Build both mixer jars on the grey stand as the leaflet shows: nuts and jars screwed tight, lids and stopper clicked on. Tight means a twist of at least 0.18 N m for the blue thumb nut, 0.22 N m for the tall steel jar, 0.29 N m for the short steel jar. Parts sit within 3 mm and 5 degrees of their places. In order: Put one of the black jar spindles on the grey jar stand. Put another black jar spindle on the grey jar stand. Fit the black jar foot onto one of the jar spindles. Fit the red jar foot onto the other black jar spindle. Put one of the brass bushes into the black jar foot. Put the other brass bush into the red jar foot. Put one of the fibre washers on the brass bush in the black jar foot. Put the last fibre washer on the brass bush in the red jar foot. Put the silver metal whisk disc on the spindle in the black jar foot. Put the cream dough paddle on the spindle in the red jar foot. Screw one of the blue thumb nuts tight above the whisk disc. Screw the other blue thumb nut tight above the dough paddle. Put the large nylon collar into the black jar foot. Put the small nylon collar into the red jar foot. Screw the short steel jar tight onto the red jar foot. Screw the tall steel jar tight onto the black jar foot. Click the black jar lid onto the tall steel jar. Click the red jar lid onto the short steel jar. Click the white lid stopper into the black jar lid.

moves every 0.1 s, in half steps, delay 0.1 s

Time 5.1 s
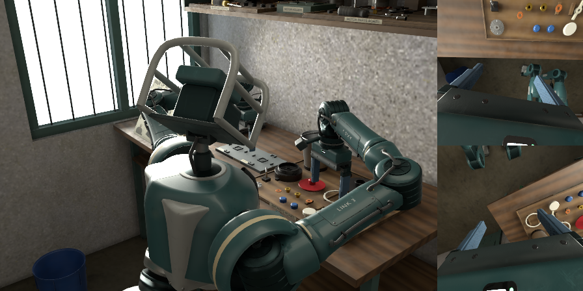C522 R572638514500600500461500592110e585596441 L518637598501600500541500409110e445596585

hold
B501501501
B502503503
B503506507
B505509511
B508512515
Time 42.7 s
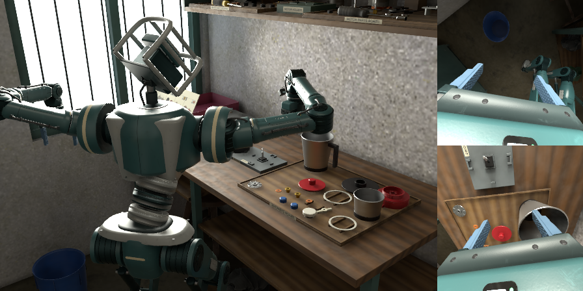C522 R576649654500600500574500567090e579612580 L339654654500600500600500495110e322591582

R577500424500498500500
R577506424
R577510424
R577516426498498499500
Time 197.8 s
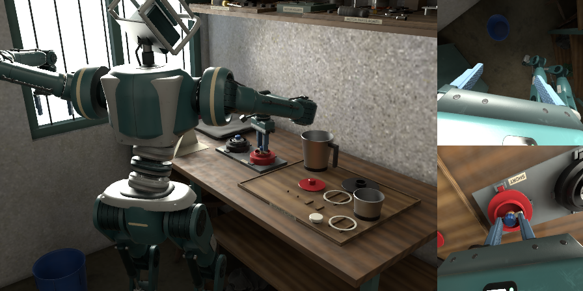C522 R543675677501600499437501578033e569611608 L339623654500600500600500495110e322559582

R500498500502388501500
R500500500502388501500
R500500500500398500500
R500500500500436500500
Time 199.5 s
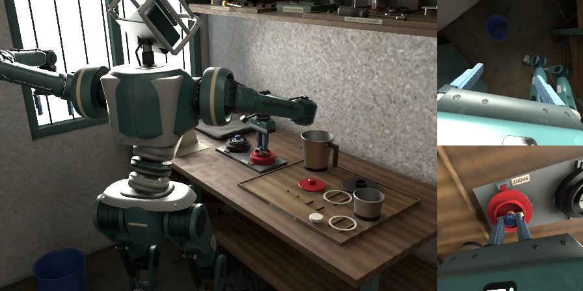C522 R543675677501600500462500593024e569612607 L339623654500600500600500495110e322559582

R500500500500606500500
R498500499500606500500
R498500499499608502500
R498500499499606502500
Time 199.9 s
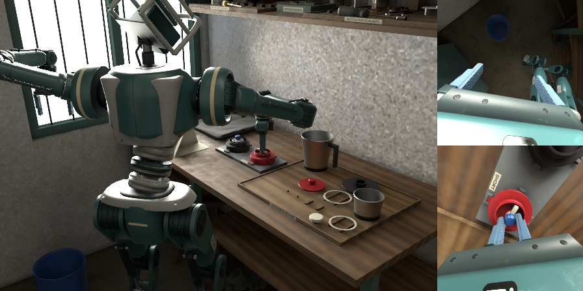C522 R543675677501600500540500592024e568614607 L339623654500600500600500495110e322559582

R500500500499606502500
R498500499500606500500
R498500499500606500500
R498500499499606502500
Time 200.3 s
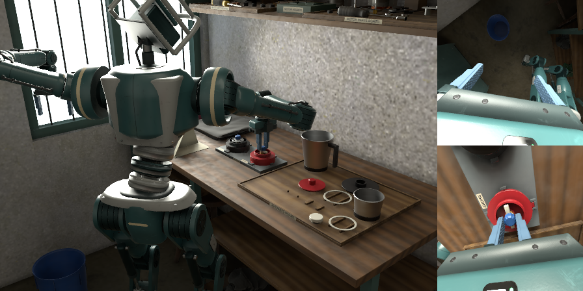C522 R543675677501600500593499536024e568617606 L339623654500600500600500495110e322559582

R498500499499606502500
R498500499499606502500
R500500500499606502500
R499500502499608502500
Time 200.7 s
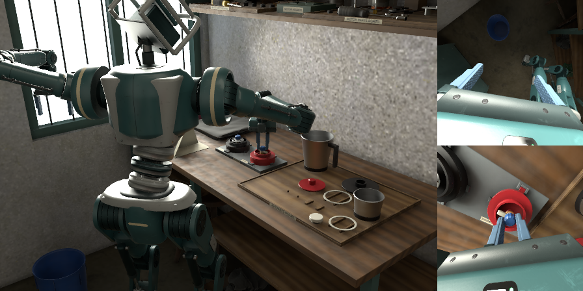C522 R543675677501600500591499459024e567619606 L339623654500600500600500495110e322559582

R499500502499608502500e496506502
R499500502500608500500
R500500500500608500500
R500502500500600500500
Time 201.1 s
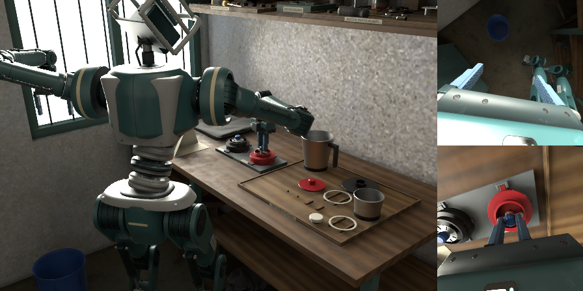C522 R543675677500600500535500406024e566621606 L339623654500600500600500495110e322559582

R500502500500564500500
R500500500500526500500
hold
hold
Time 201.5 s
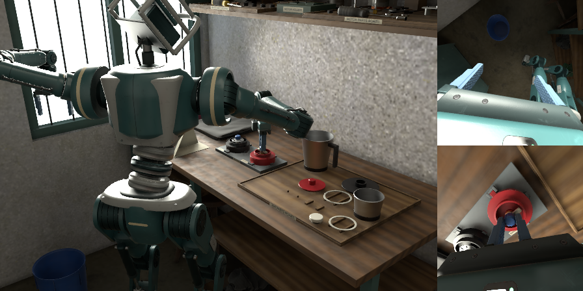C522 R543675677500600500508500400024e565622605 L339623654500600500600500495110e322559582

R500500500500502500510
hold
hold
hold
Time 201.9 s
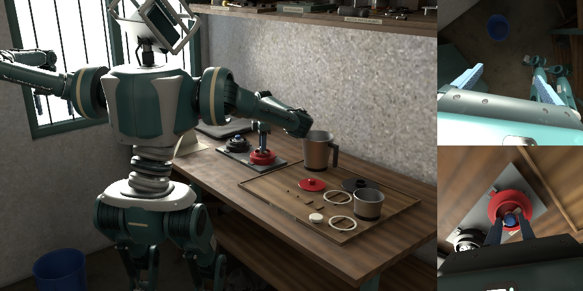C522 R543675677500600500507500400034e565622605 L339623654500600500600500495110e322559582

hold
hold
R500488500
R504476495500500500540
R518468476500500500540
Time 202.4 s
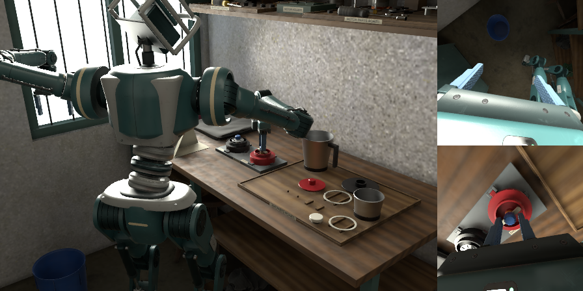C522 R543672676500600500507500400039e566621605 L339623654500600500600500495110e322559582

R533470452500498500540
R548486430500496500540
R557504417500496500540
R562510411500496500540
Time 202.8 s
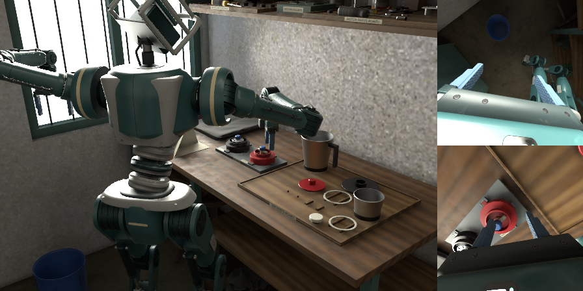C522 R553669663501600500509500400075e573615590 L339623654500600500600500495110e322559582

R560512409497496500536
R559512411
R560512412500498500500
R562510411500496500500
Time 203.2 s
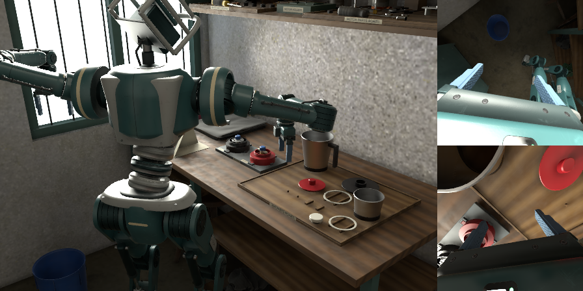C522 R566671643501600500512500401110e578602571 L339623654500600500600500495110e322559582

R560510410
R559512411500498500500
R560512412500498500500
R562510411499496502500
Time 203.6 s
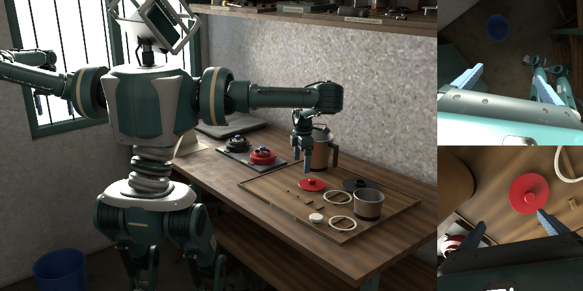C522 R579674624501600500514500401110e577582558 L339623654500600500600500495110e322559582

R562510411
R562512411500498500500
R560512412501496498500e484460476
R559514414
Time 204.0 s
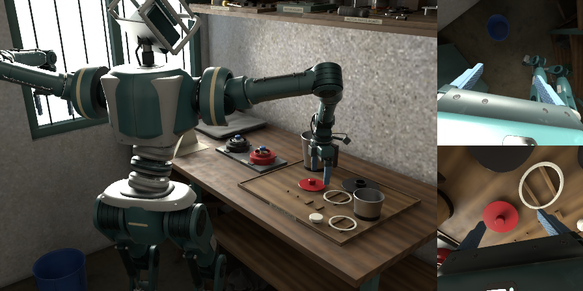C522 R592676604501600500517500401110e574570553 L339623654500600500600500495110e322559582

R554518423498498499500
R540528442
R524534465500498500500
R508524484
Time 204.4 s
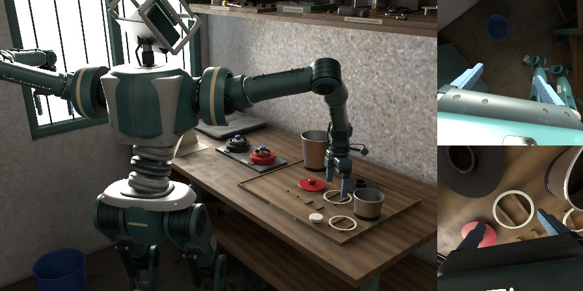C522 R601681591501600500518500402110e573569551 L339623654500600500600500495110e322559582

hold
R500500500
hold
R500502500
R500510500
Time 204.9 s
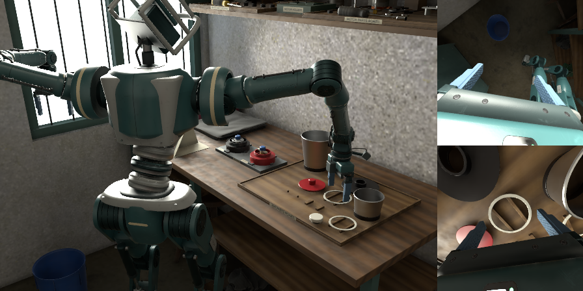C522 R602682591501600500519499402110e573570552 L339623654500600500600500495110e322559582

R500518500
R500520500
R500516500
R500510500
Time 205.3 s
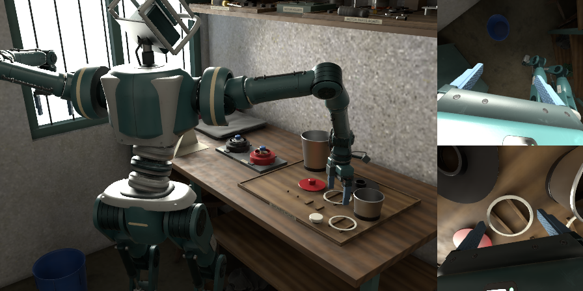C522 R602686591501600500519499402110e574573553 L339623654500600500600500495110e322559582

R500506500
hold
hold
R500498500500500500460
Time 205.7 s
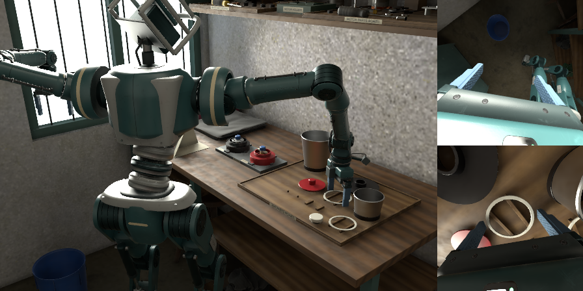C522 R601687591501600500519499402110e575573553 L339623654500600500600500495110e322559582

R500498500500500500460
R500500500500500500460
R500500500500500500460
R500500500500500500490
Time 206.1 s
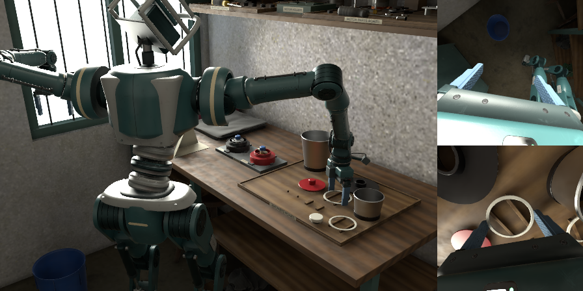C522 R601687591501600500519499402097e574573553 L339623654500600500600500495110e322559582

R500500500500500500490
R500500500500500500490
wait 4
R500488500
R499474504
R486456523500494500500
R471450541499488502500
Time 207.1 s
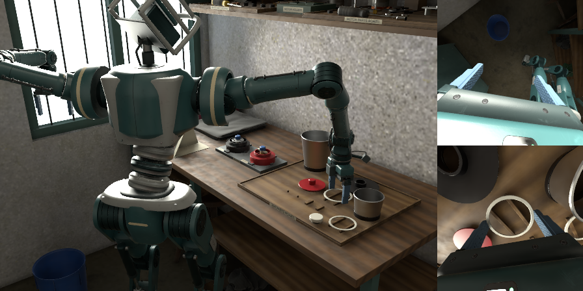C522 R601683591501600500519499402097e573570552 L339623654500600500600500495110e322559582

R456458562499484502500
R444474579500484500500
R438482586500484500500
R438482589500484500500
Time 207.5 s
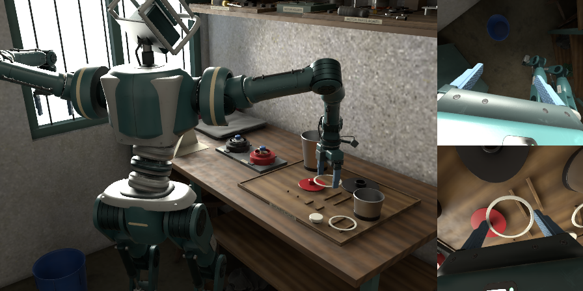C522 R591675606501600499530499405097e574571554 L339623654500600500600500495110e322559582

R438480589500484500500
R438480589502482501500
R440480588502482501500
R440482588500484500500
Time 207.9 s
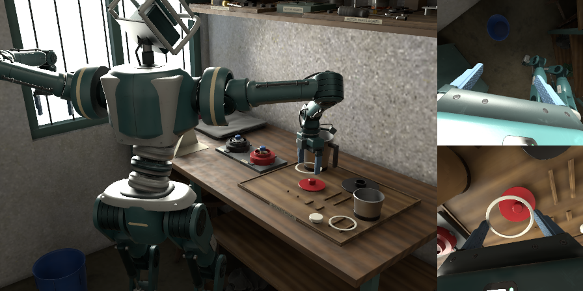C522 R578671625501600499542499409097e578585560 L339623654500600500600500495110e322559582

R441482589500484500500
R441482589500484500500
R440480588500484500500e492582582
R440482588500484500500
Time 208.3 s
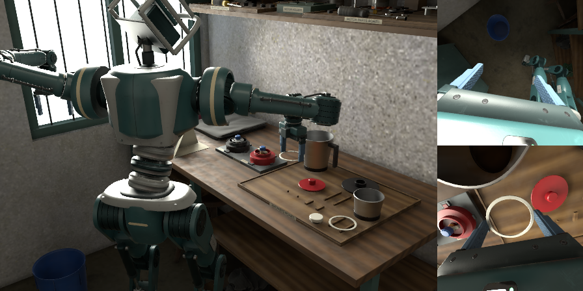C522 R565667645501600499552499415097e578605574 L339623654500600500600500495110e322559582

R440482588500482500500
R440484588500482500500
R440484588501484498500
R438486589503484500500
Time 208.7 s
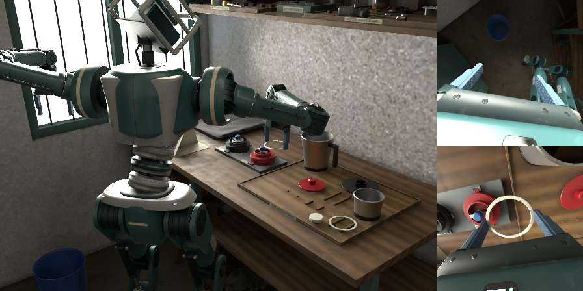C522 R551663664501600499563499422097e571616596 L339623654500600500600500495110e322559582

R438490589502484501500
R438496589500484500500
R438502589501484498500
R438508589503484500500
